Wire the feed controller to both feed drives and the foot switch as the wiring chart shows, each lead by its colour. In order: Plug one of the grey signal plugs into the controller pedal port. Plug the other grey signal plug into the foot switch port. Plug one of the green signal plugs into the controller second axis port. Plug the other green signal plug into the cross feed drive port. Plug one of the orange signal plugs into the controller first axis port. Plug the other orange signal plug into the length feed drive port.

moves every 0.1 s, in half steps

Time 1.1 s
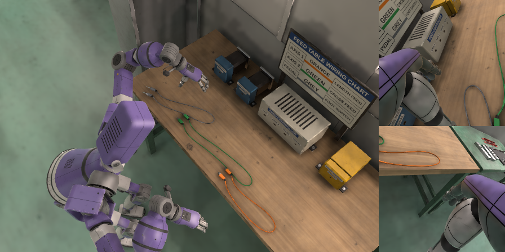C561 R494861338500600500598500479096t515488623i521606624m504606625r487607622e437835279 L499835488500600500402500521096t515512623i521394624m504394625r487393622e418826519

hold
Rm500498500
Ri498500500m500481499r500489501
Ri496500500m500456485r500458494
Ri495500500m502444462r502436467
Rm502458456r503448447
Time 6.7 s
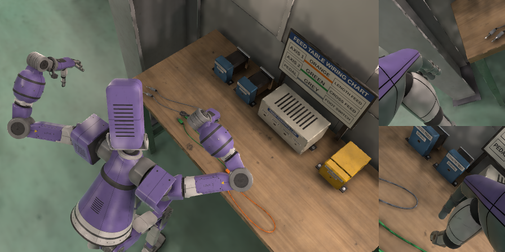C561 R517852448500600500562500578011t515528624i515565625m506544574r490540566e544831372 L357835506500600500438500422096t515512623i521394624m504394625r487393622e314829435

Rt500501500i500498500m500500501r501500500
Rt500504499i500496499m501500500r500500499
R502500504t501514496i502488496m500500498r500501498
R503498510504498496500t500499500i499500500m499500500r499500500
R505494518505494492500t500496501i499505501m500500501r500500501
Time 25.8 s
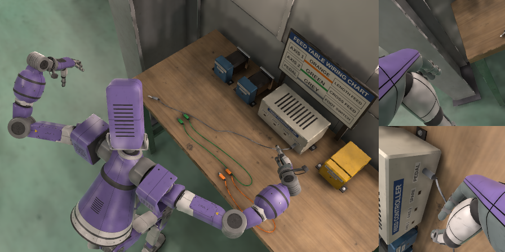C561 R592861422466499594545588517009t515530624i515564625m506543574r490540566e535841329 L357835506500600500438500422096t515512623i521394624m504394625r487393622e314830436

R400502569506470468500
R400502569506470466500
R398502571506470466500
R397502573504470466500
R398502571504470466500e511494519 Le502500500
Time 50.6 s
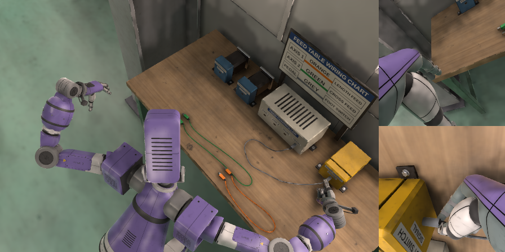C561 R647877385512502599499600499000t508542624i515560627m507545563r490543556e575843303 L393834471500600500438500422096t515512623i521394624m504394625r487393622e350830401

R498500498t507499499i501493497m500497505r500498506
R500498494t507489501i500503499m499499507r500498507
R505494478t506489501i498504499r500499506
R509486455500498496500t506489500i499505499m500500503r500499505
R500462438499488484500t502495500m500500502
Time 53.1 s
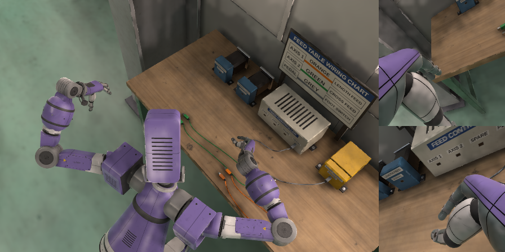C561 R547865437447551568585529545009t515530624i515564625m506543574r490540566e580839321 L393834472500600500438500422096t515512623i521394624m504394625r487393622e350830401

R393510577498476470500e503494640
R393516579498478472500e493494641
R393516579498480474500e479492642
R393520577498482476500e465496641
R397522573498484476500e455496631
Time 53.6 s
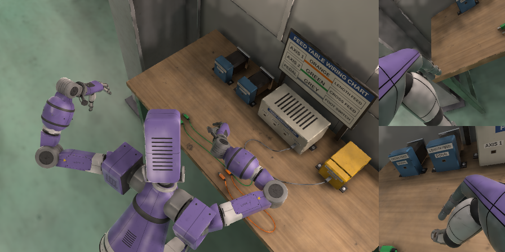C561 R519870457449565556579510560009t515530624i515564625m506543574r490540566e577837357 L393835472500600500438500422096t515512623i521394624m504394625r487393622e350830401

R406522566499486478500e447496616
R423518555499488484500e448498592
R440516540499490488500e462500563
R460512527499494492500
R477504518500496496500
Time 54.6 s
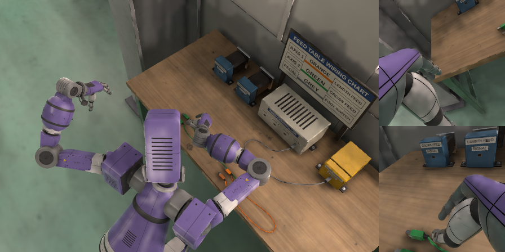C561 R502874469453572551574501567009t515530624i515564625m506543574r490540566e565837381 L393835471500600500438500422096t515512623i521394624m504394625r487393622e350830401

R476512526
R462522537502500500500
R462530539
R472538528
R483544517
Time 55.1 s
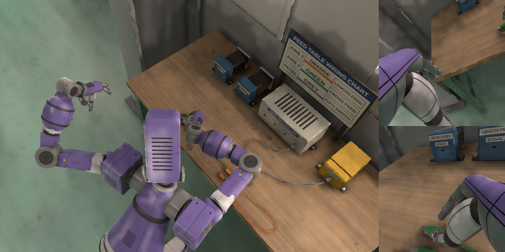C561 R494882478453572551574500567009t515530624i515564625m506543574r490540566e557841390 L393835472500600500438500422096t515512623i521394624m504394625r487393622e350830401

R492536507
R498526502
R498514500
hold
R500502500
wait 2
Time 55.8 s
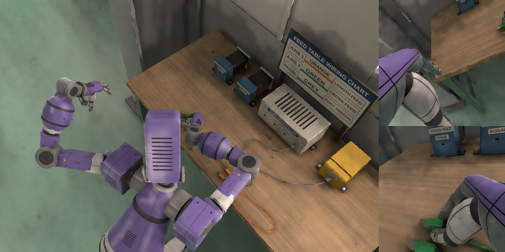C561 R493886478453572552574500567009t516530624i515564625m506543574r490540566e556845391 L393835471500600500438500422096t515512623i521394624m504394625r487393622e350830401

hold
Rt499502500i500498500
R500502500t499504500i500496500
Rt499505500i500496500
Rt499505500i500495500
R500502502t499505500i500495500
Rt499504499i500497499
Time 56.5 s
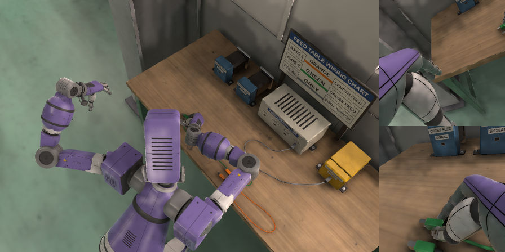C561 R493886478453572552574500567003t516533625i516559626m506543574r490540566e556845390 L393834471500600500438500422096t515512623i521394624m504394625r487393622e350830401

Rt500511496i502490496m500500498r500501498
Rt501518493i503483493m500500497r500500497
R500498500t501520492i503482492
R502480500500502502500i503482493m500500497r500500497
R504456500502506506500t500513496i502487496m500500497r500500497e504474498
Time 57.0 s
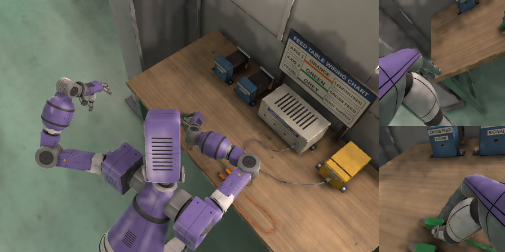C561 R493884478453571552575501566001t516535624i516559625m507544571r490540562e556845390 L393835472500600500438500422096t515512623i521394624m504394625r487393622e350830401

R516432493503512516500t500508498i501492498m500500497
R535420486502520528500m500500497r500500497
R564438474503528540500m500500497
R588462466505536548500m500500497r500501497
R598482461505538552500t501511496i502489496m500500497
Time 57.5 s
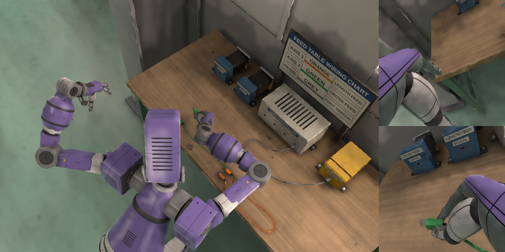C561 R505869474447556564584521551002t516535624i516559626m507544566r490541559e565843381 L393835472500600500438500422096t515512623i521394624m504394625r487393622e350830401

R602484459506538554500t501513496i502487496m500500497r500501498e553532416
R600486459506538554500t501511496i502489496r500501498e546524415
R600488459503538552500t501509497i502492497m500501498e539526415
R598490460503538552500t501510497i502491497r500501499e529526420
R600494459503538552500t501509497i501492497r500501500e525524418
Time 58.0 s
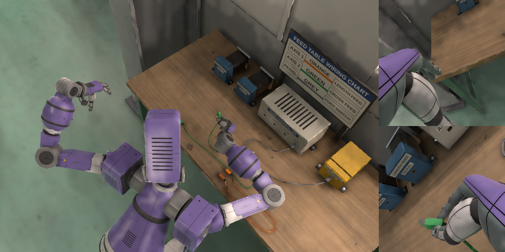C561 R534864463455525586575563521002t516535624i516559625m507545563r490542556e576850359 L393835472500600500438500422096t515512623i521394624m504394625r487393622e350830401

R600500459505540552500t501511497i501489496e521520416
R600504459505538552500t501513496i501487495
R602510459506540554500t501514495i502485495
R602514459503538552500t502517494i503484494
R600516459505538552500t502518493i503482493
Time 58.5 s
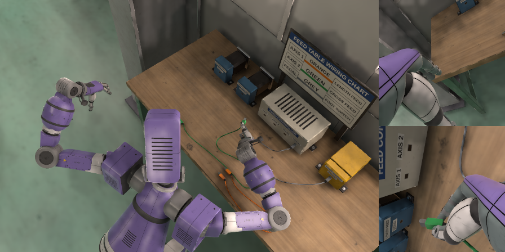C561 R561865452481505598542591503002t516535624i516559625m507545563r490543556e580855338 L393835471500600500438500422096t515512623i521394624m504394625r487393622e350830401

R598518463505538550500t502519493i503481492
R600526473503536548500e499502456
R594532490503532544500e499504478
R579538509504526534500e498512500
R558540522503518522500
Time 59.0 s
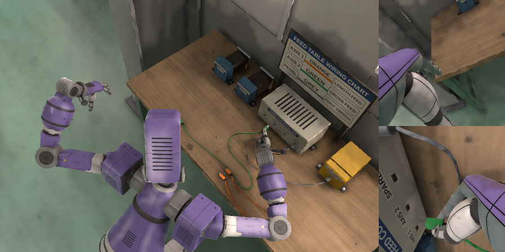C561 R585873449508499600505600500001t516536624i516559625m507545563r490543556e579858329 L393835471500600500438500422096t515512623i521394624m504394625r487393622e350830401

R538532524501510512500
R523522519501506508500
R511510509t502516495i503484494
R506504504t500510497i502490497r500501499
Rt500508498i501492498
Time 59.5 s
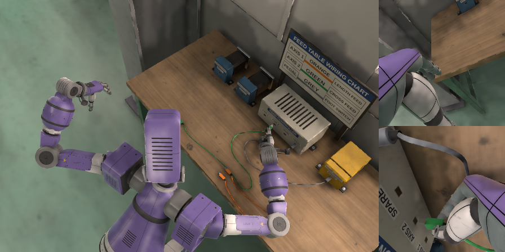C561 R590877453512499599500600501002t516535624i516559625m507545563r490543556e579860333 L393835472500600500438500422096t515512623i521394624m504394625r487393622e350830401

hold
Ri501491497
Rt501509497i502490497
R500502500498500502500
R504502502494498504500
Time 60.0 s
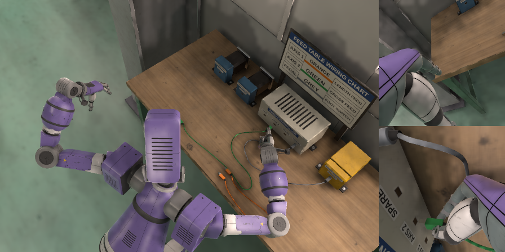C561 R590877453512500599500600500002t515535624i516559626m507545563r490544555e579860333 L393835472500600500438500422096t515512623i521394624m504394625r487393622e350830401

R506500504493494509500
R508498505
R508498505
R506500506
R504500504
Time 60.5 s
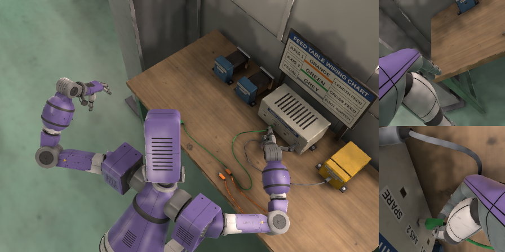C561 R592877454509503600496600497002t515535624i516559626m507545563r490544555e579859335 L393835472500600500438500422096t515512623i521394624m504394625r487393622e350830401

R504500504
R506500504
R506498504
R504498504
R506498506
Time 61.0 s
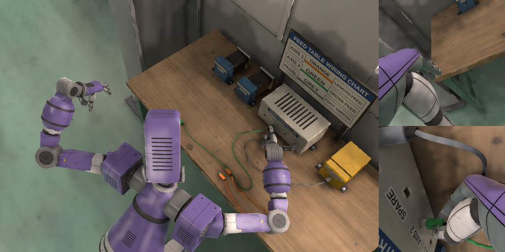C561 R593877455509504600496600497002t515535624i516559626m507545563r490544555e579859336 L393835471500600500438500422096t515512623i521394624m504394625r487393622e350830401

R506498506t501511497i502488496
R508498505t501513496i502486495
R508498505t502515495i502484494
R508498505t503517494i503482493
Rt503519493i503480492
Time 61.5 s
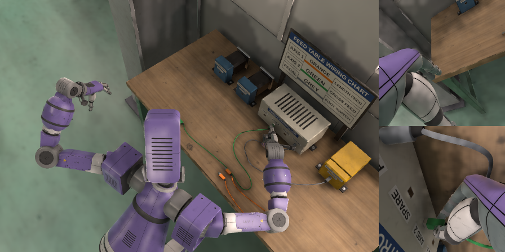C561 R594877456509504600496600497001t514536624i516559626m507545563r490544555e579859337 L393835471500600500438500422096t515512623i521394624m504394625r487393622e350830401

hold
hold
Rt504519493
R504496504t505527488i505472487r500499501
R506494506t505530486i506469484
R511492507
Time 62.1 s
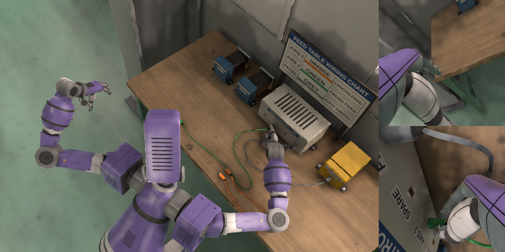C561 R594877456509504600496600496000t514537623i516559626m507545563r490543556e579859338 L393835471500600500438500422096t515512623i521394624m504394625r487393622e350830401

R512490507i506468484
R515490509t506529486
R517490511i506468484
R517490513
R519490513
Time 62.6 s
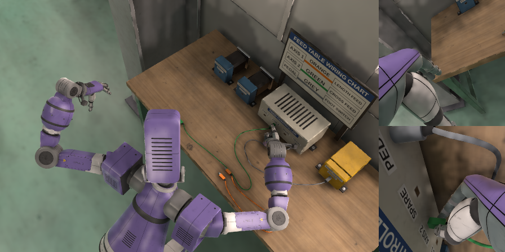C561 R596876457509505600495600496000t513538623i515560626m507545563r490543556e579859339 L393834471500600500438500422096t515512623i521394624m504394625r487393622e350830401

hold
R513490509
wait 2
R504496506502500500500t503515495i503482494
R500500500500500500500t501500500i500499500
R498502500t500499500i500501500
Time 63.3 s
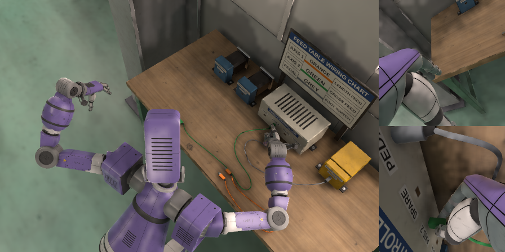C561 R596876457508505600495600496000t512538623i515561626m507545563r490543556e579859339 L393834471500600500438500422096t515512623i521394624m504394625r487393622e350830401

R498500496t500499500i500501500
R503496480t500499499i500501499
R507488461500498498500t500498500i500502500
R502466444499490486500t500497500i500502499
R490442437498478472500m500500501r500500501
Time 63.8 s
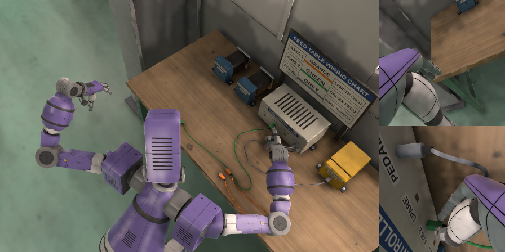C561 R597873449506505600499600495005t512535623i515565626m507545563r490543556e580857332 L393835472500600500438500422096t515512623i521394624m504394625r487393622e350830401

R468430446497470460500t502497501i500500499m500499505r500498505e504458444
R447434463497464454500t502497501i500499500m500499504r500499505e501464460
R425458489497462450500t502497501m500499507r500499505
R408484510499460448500r500499505
R397502525499460450500i500499500r500499505
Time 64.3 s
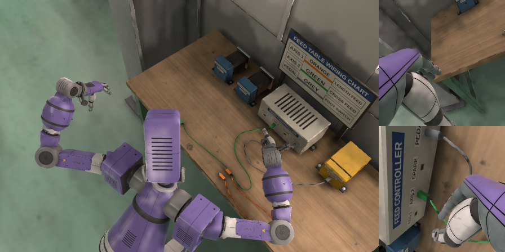C561 R580861442478511597541591499008t514531624i515565626m507543570r490541563e580851324 L393835471500600500438500422096t515512623i521394624m504394625r487393622e350830401

R396504527497460450500t501499500m499501503
R396502527497460450500m499500502
R396502529499460450500m500500502e501496552
R398502529499462450500m500500502e500492560
R394502529499462448500e497492570
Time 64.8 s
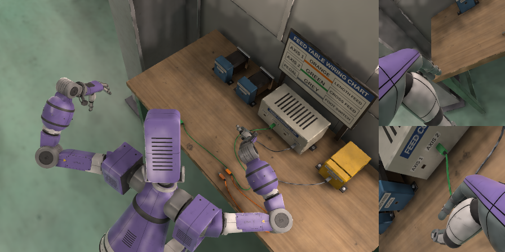C561 R552862449454529584575564518009t515530624i515564626m506543573r490540566e580851336 L393835471500600500438500422096t515512623i521394624m504394625r487393622e350830401

R392502527499462450500e493492575
R392504527497462450500
R390508529497462450500
R386512530497462452500
R380520530497464454500
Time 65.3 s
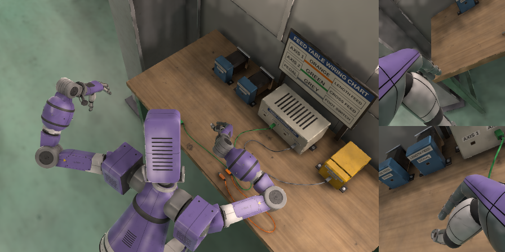C561 R523865456447554566585527546009t515530624i515564625m506544574r490540566e576848359 L393835472500600500438500422096t515512623i521394624m504394625r487393622e350830401

R382526530499466456500e455482601
R398528527500472466500e455484585
R411528522498478472500
R435524514499486480500
R452518509499490486500
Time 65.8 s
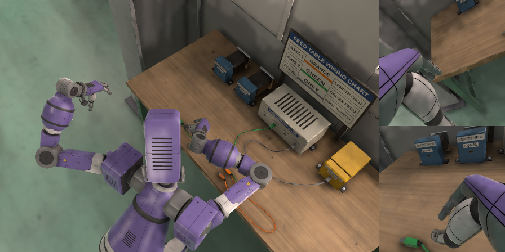C561 R498873462453570553576503564009t515530624i515564625m506544574r490540566e565845381 L393835472500600500438500422096t515512623i521394624m504394625r487393622e350830401

R474510506500494494500
R488504503500496498500
hold
R498500500
hold
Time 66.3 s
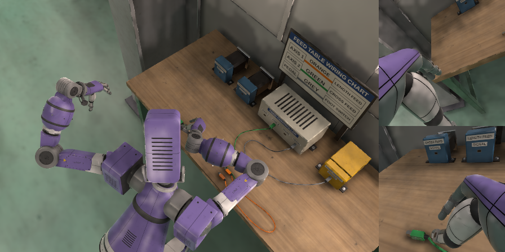C561 R494874462453572551575501567009t515530624i515564625m506544574r490540566e563845383 L393835472500600500438500422096t515512623i521394624m504394625r487393622e350830401

R500500500
hold
Re500464500
Re496428502
Re494410500
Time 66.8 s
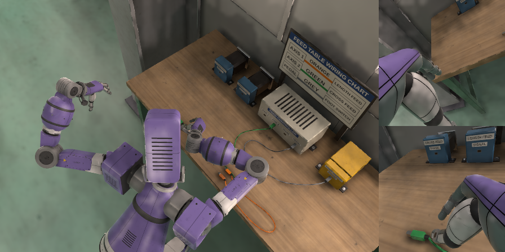C561 R494874463453572552575501567009t515530624i515564625m506544574r490540566e563838384 L393835472500600500438500422096t515512623i521394624m504394625r487393622e350830401

Re488412501
R500498500e480410499
Re474414500
Re468422500
Re460422501
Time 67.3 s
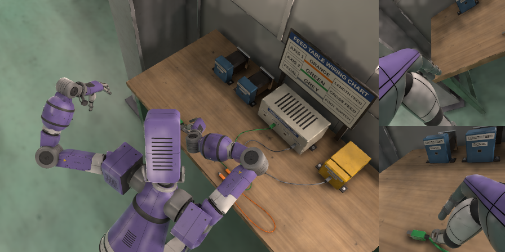C561 R494874463453572552575501567009t515530624i515564625m506544574r490540566e557816384 L393835472500600500438500422096t515512623i521394624m504394625r487393622e350830401

Re460428499
hold
hold
hold
hold
hold
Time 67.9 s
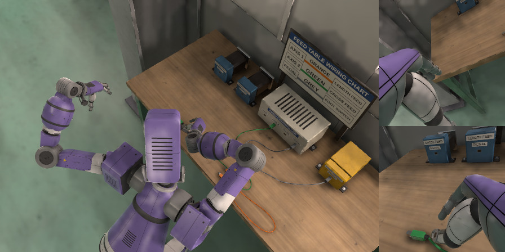C561 R494874462453572551575501567009t515530624i515564625m506544574r490540566e552807383 L393835472500600500438500422096t515512623i521394624m504394625r487393622e350830401

R487506513500500498500
R474514526e490534531
R464524536e491564543
R464532538502500500500e487566543
R472540528
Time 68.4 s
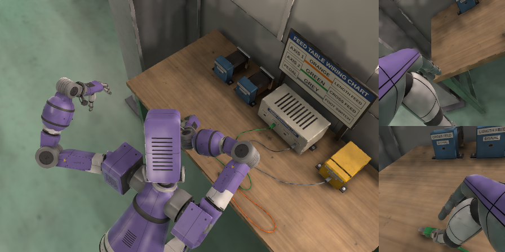C561 R487880470454572551574500567009t515530624i515564625m506544574r490540566e549817391 L393835472500600500438500422096t515512623i521394624m504394625r487393622e350830401

R485542515
R494534506
R498526502
R500514502
R500506500
